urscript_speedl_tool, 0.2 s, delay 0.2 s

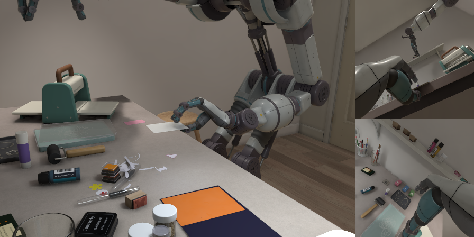R -333 -3 957, 0 100 0, -80 0 -60, 119, tips 21 -14 152, 30 130 154, 6 130 155. L 6 348 1076, -85 38 -37, 32 92 22, 29, tips 22 -33 153, 29 -82 154, 6 -83 154. Camera 1107, 0 29 96, 100 0 0

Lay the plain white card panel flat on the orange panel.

speedl(in_tool([0.000, 0.000, 0.000, 0.00, 0.00, 0.00]), a=5) # right
rq_move(0) # right
set_thumb([0.000, 0.000, 0.000]) # right
set_index([0.000, 0.000, 0.000]) # right
set_middle([0.000, 0.000, 0.000]) # right
speedl(in_tool([-0.001, -0.011, -0.009, 0.04, 0.01, -0.01]), a=5) # left
rq_move(215) # left
set_thumb([0.000, -0.010, 0.000]) # left
set_index([0.000, 0.005, 0.000]) # left
set_middle([0.000, 0.012, 0.000]) # left
